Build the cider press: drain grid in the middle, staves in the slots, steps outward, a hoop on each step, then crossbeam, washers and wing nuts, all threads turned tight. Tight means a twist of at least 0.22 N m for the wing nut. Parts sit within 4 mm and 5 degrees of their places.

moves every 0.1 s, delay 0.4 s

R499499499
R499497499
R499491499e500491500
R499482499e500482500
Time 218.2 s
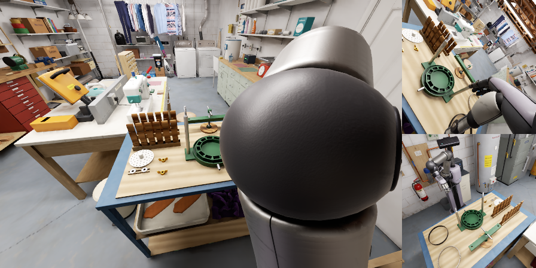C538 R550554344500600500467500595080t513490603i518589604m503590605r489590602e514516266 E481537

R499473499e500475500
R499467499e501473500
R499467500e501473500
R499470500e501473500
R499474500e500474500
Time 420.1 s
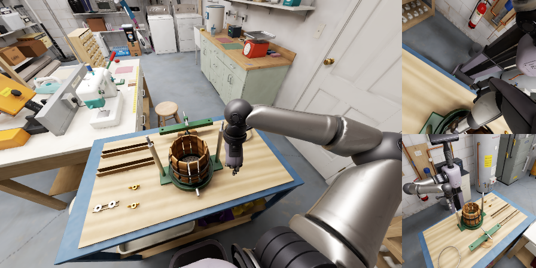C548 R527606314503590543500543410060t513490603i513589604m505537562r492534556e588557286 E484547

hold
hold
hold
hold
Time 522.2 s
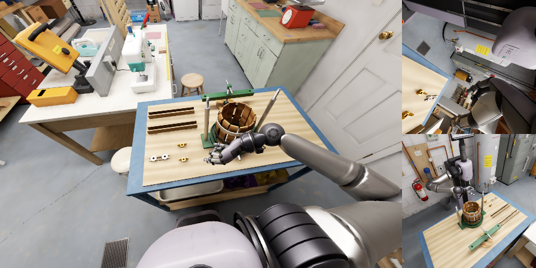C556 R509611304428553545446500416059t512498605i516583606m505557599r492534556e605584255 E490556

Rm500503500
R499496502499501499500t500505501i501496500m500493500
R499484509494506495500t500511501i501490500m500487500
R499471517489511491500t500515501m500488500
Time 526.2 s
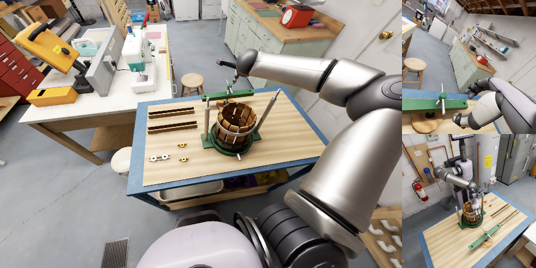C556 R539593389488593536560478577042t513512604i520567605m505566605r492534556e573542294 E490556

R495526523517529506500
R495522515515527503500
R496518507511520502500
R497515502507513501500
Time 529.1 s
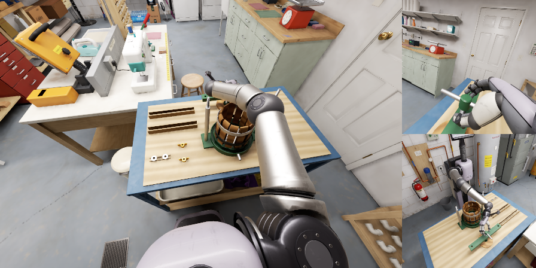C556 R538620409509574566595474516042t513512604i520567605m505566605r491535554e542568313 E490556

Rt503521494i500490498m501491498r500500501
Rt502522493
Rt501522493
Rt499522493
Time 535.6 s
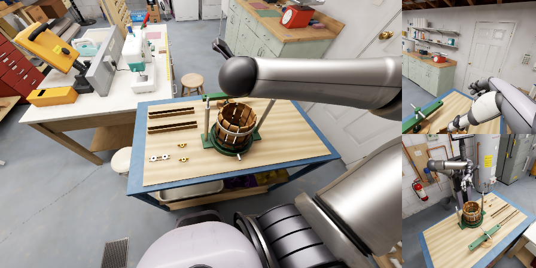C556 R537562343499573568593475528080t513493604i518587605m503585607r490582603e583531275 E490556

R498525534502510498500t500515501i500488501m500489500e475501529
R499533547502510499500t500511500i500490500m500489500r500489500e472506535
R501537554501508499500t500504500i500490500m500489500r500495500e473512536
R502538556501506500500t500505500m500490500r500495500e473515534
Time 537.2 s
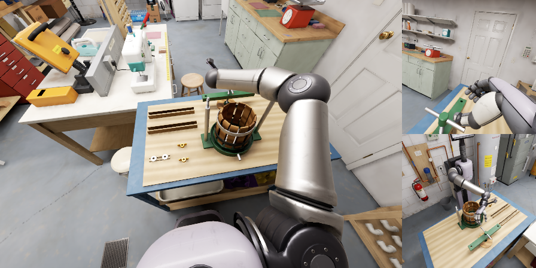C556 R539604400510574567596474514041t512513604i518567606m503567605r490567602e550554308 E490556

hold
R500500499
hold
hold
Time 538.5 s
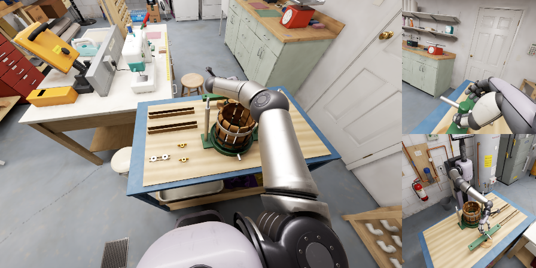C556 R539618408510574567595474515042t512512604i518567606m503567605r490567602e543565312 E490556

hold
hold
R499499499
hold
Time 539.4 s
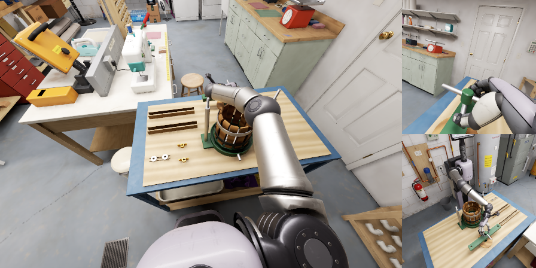C556 R538624408510574567596474514042t512512604i518567606m503567605r490567602e540570312 E490556

Rt502518497i500490498m500490497
Ri499491499m500491499
Rm500492498
Rt502514496m501492498
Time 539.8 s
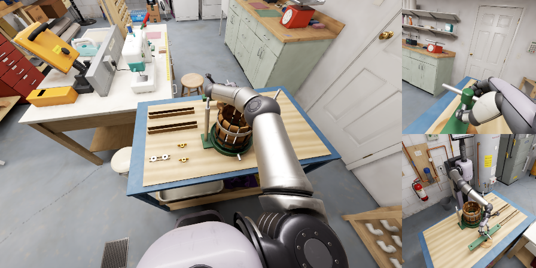C556 R538624408510574567596474514023t512524605i519560606m503560605r490567602e540570312 E490556

Rt503519493m501491497
Rt503521492
Rt503521491
hold
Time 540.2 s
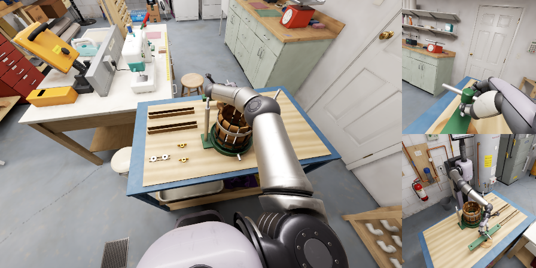C556 R538624408510574567596474514008t513534604i519558606m503551604r490567602e540570312 E490556

hold
hold
hold
R500496498
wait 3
R500485498
R500473497
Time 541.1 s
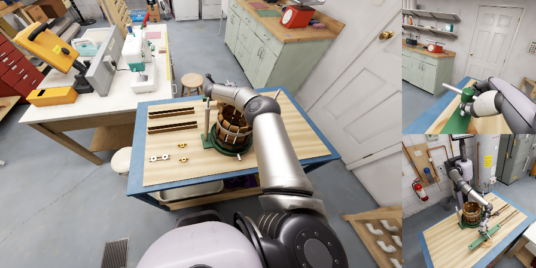C556 R538624408510574566596474514007t513535604i519558606m503551604r490567602e541569312 E490556

R500458495e512476497
R499448490e516470495
R497438483e519463492
R497433478
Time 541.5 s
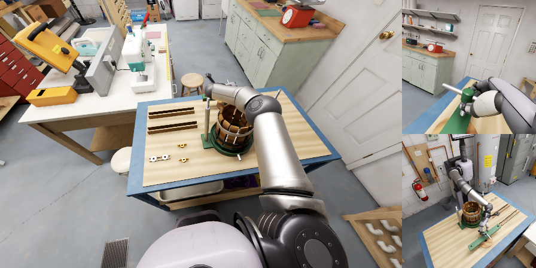C556 R538622407510574566596474514007t513535604i519558606m503551604r490567602e541567311 E490556

R496431475
R495432473
R494434471500499500500e518465482
R493436467e519467480
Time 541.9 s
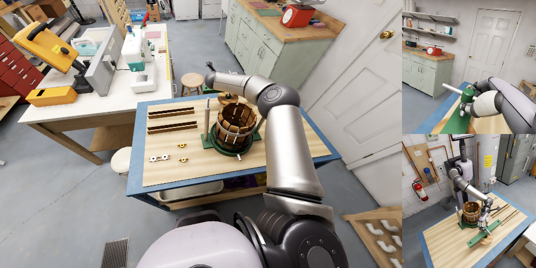C556 R538603404510574567596474514008t513534604i519558606m503551604r490567602e548555308 E490556

R493442459500498500500
R495449450
R497458442
R499466438500499500500
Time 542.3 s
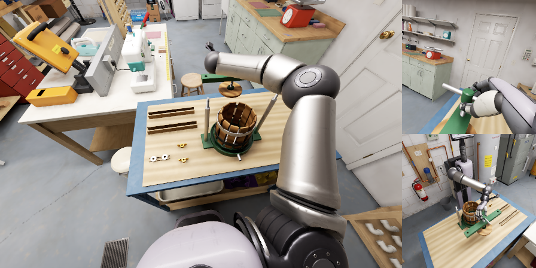C556 R537582395510574566596474515008t513534604i519558606m503551604r490567602e555542302 E490556

R500472435e530484470
R501476434
R502480434
R502483437
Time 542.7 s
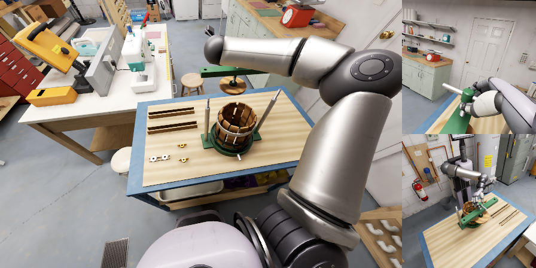C556 R536567377508574567595474516007t513534604i519558606m503551604r490567602e564532292 E490556

R501492449
R500500464
R499503481
hold
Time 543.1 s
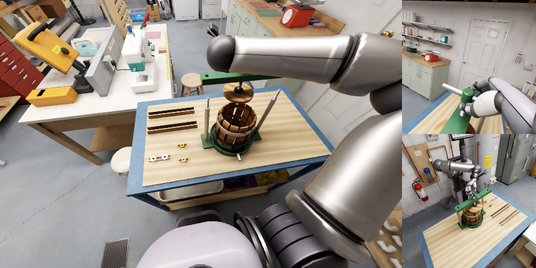C556 R537561353508574567595474517008t512534604i519558606m503551604r490567602e573528282 E490556

hold
hold
hold
hold
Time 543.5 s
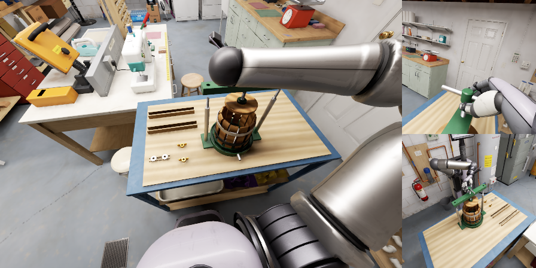C556 R537562347508574567595474517007t512535604i519558606m503551605r490567602e576528279 E490556

hold
R498497497t503509495
R498498496
Rt503510495
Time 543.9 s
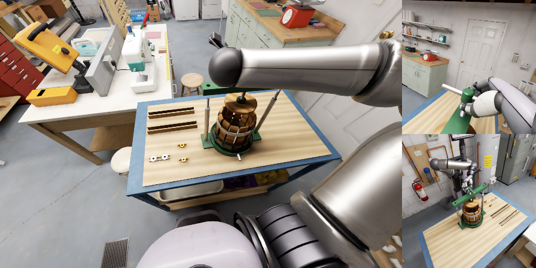C556 R537562347508574567595474517007t512534604i519557606m503551605r490567602e576528279 E490556

Rt505516493m501494497
Rt505520492i499496499
Rm500496498
hold
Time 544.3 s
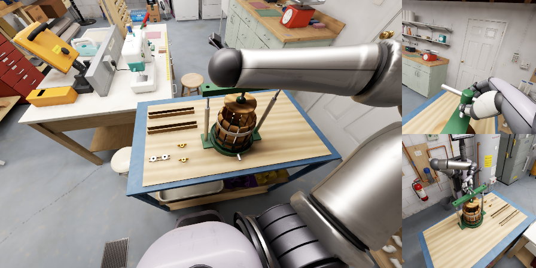C556 R537563347508574567595474517008t512531604i518555606m503548604r490567602e576528279 E490556

R500497498
R503499498500499500500
R504499498
hold
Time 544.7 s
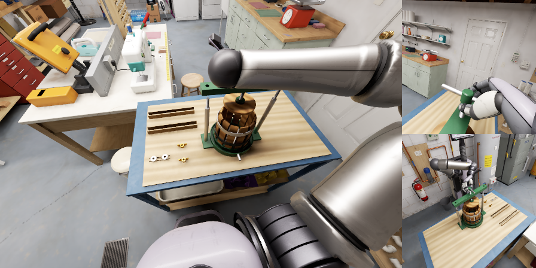C556 R537563347508574567595474517008t513533604i518557606m503549604r490567602e576528279 E490556

R500497497
hold
hold
hold
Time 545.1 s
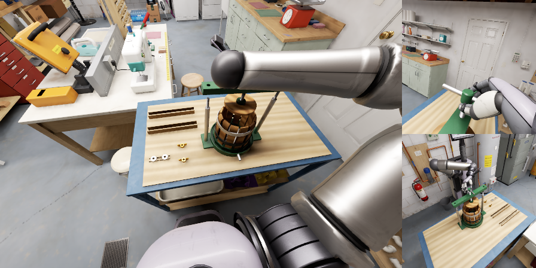C556 R539563347507574567595475518008t513533604i518557606m503549604r490567602e578529278 E490556

R499496496
R498497495501501500500
Re500502502
R498498496
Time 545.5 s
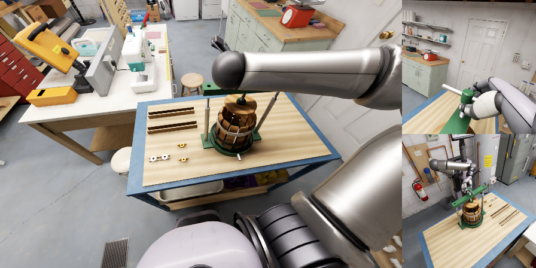C556 R539564347507574567595475518008t513533604i518557606m503549604r490567602e578529278 E490556

R498500497
R499502497
R499506497
R499509497
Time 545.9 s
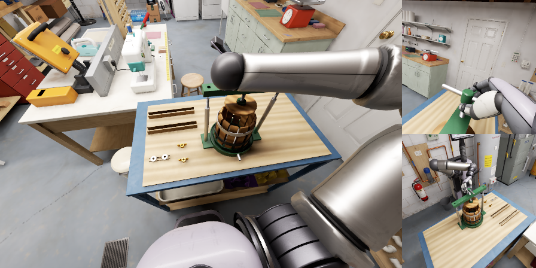C556 R538564347508574567595474517008t513533604i518557606m503549604r490567602e578529279 E490556

R498512497
R498511497
R499507497
hold
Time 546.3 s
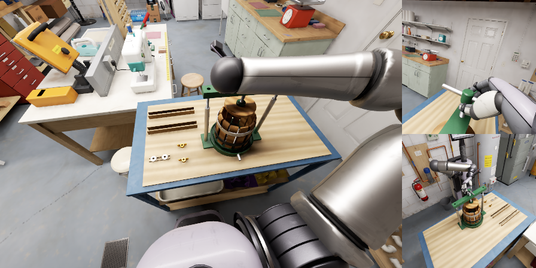C556 R538567347508574567595474517008t513533604i518557606m503549604r490567602e578530280 E490556

R499498496
hold
hold
R498503497
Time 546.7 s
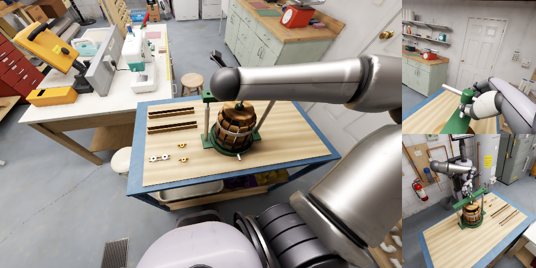C556 R539571347508574567595474517007t513533604i518557606m503550604r490567602e578531281 E490556

R498510498
R498516498
R499516498
R499516497
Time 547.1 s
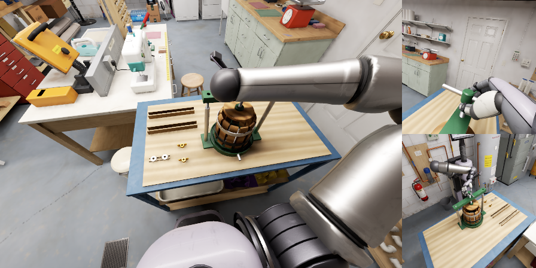C556 R538571347508574567595474517007t513533604i518557606m503550604r490567602e578531281 E490556

R499515496
R500511497
R501507498499500500500
R501504499
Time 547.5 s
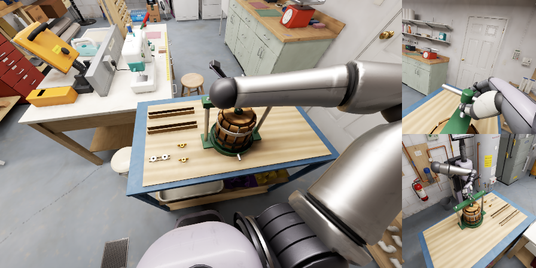C556 R538578347508574567595474517008t513533604i518557606m503549604r490567602e577532283 E490556

hold
hold
Rt496497501i500507500m500506500
Rt495486501i500508500m500506499
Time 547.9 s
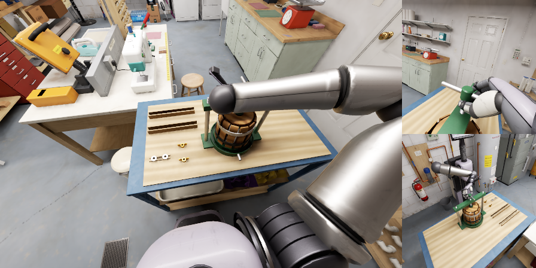C556 R538580347508573568595474517006t518536603i518559606m503550604r490567602e577533284 E490556

Rt495484501i500509500m501506499
R501503500t497483501i500508500m501506499
R499502500t498483500i500503500m500508501
Rt499487500i500500499m500510502
Rt500493500m499510502
Rt500498500m500506501
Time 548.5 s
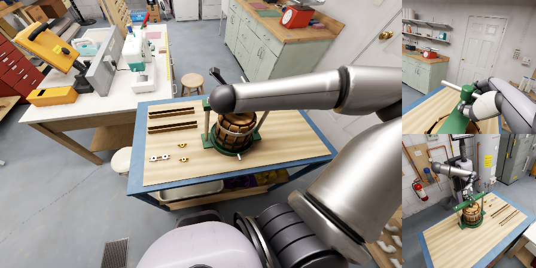C556 R539581347508574567595474517024t514524604i518567606m504555603r490567602e577533284 E490556

hold
hold
hold
hold
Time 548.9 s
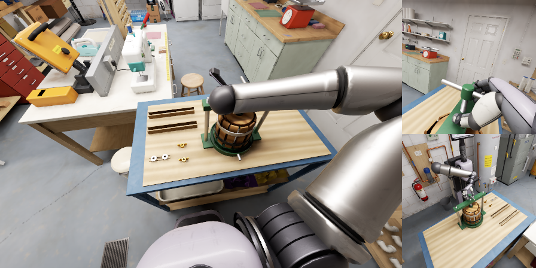C556 R539581347508574567595474517044t513510604i518568605m503566605r490567602e577533285 E490556

hold
R499500500
R499500501
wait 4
R499490499e502501498
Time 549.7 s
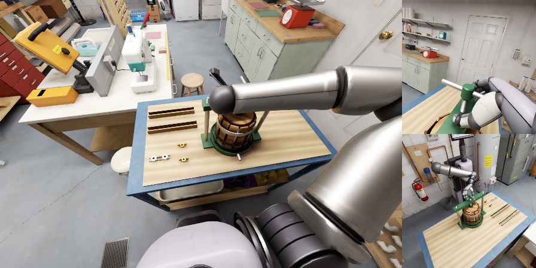C556 R539582347508574567595474517044t513511604i518568605m504567605r490567602e577533285 E490556

R499481499
R499474499
R499475499
R499482499
hold
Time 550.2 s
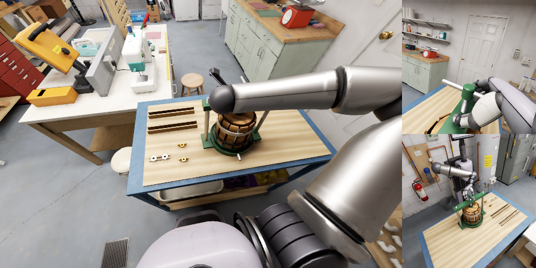C556 R538580347508574567595474517044t513511604i518568605m504567605r490567602e577533284 E490556

hold
hold
hold
Rt500498501i499503501m500496499r500499500
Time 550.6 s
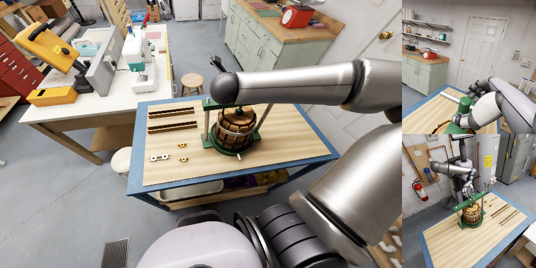C556 R539573347508574567595474517044t513511604i518568605m504567605r490567602e578531282 E490556

Rt500492501i498510501m500486491r500487495
Rt500484500i496517500m501474477r501472481
Rt500482498i496516498m501474465r501469465
Rt500486498i496511498m502483468r501479462
Ri498505498m502493478r500490469
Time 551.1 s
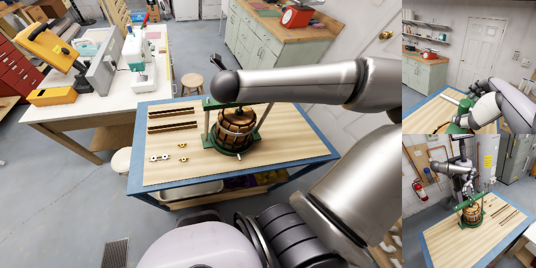C556 R539572347508574567595474517046t513508605i517572606m504563603r490564602e578531282 E490556

Rm500498491r501498484
Rm500499496r501500494
hold
R499499500t500502501i500495502r500500499
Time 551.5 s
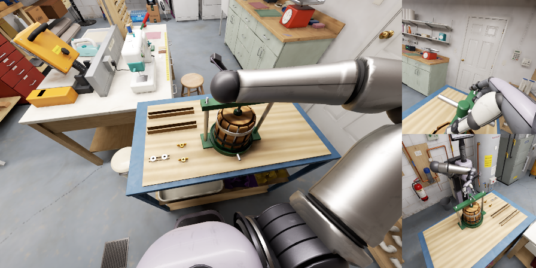C556 R538573347508574567595474517060t513490603i513587604m505538566r491534562e577531282 E490556

R487496496499495500500t500508501i500487497
R472492492497487500500t500511497i500484491
R456491487495479500500t500512494i500487488
R446493484494473500500i500491489e493493500
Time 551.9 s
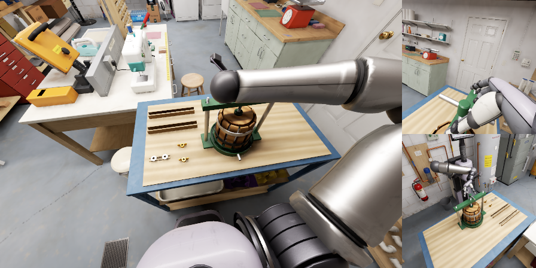C556 R538572347508574567595474517059t513490603i513587604m505537562r492534556e578531282 E490556

R440499483493470499500e490495504
R438506484493469499500e488497507
R438513486492468498500t499495491i501497499e485498510
R438519487492469498500t499499488e483499513
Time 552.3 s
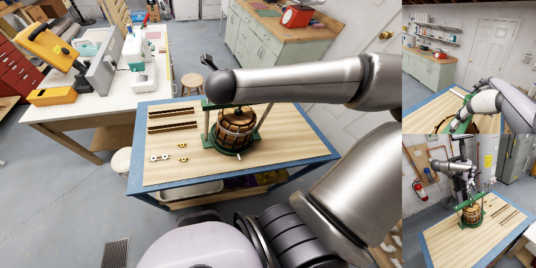C556 R526570344495577564590476537033t516508603i513570594m505537562r491534555e576529281 E490556

R439525488493469497500t500507491i500499500e481502517
R441530489493469497500t499503500i500496499m500500499
R443534490493469496500t500498500i500499500m500499500
R445537491493469495500t500502497
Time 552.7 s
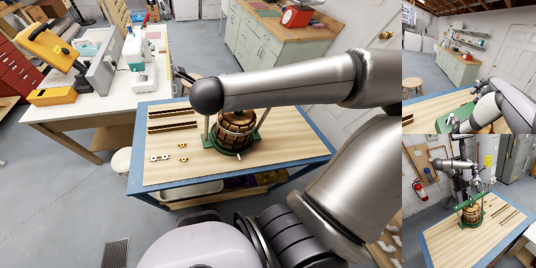C556 R502575338473583548566479572032t513506596i514565591m505537562r491534555e571528285 E490556

R448541491493470493500t500501496m500500501
R450544490493470492500
R453547489494470491500t500503498e471518524
R457550488495470490500t500506499i500496499m500500499
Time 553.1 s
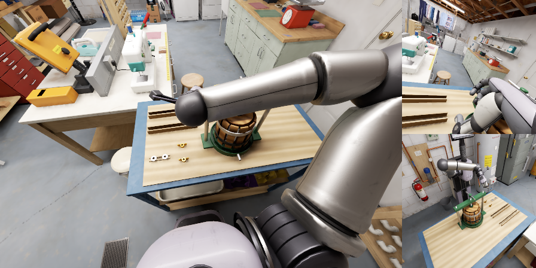C556 R482587334463588529534484593028t513509593i514564591m505536562r491534555e562529291 E490556

R463554486496470487500t500502499i500501500
R468557484497471486500i500501500
R473559482498471484500t501500500
R478561482500471484500m500500501
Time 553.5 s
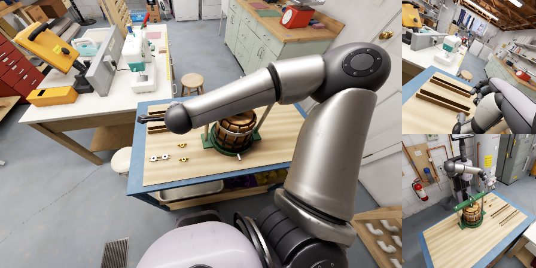C556 R468602330466593512502488599025t513513590i514564591m505537563r491534555e552534299 E490556

R484562483501471483500
R489563484503472484500
R494557488503476488500
R497548492502482492500
